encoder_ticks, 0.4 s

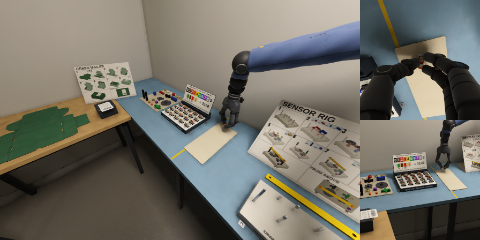R joints 121 31 -124 107 -67 21 -51, 751 -176 57, -1 0 -100, -85 -53 1, 4, tips 0 -11 176, 15 15 178, -15 15 178. Torso joints 532. Camera 141 8 540, 77 13 -62, 16 -99 0
3429,2406,636,3263,1286,2285,1469,4,0,-11,176,15,15,178,-15,15,178,532

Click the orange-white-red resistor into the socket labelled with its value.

3404,2319,693,3176,1252,2328,1770,0,0,11,165,15,-3,170,-15,-4,170,533
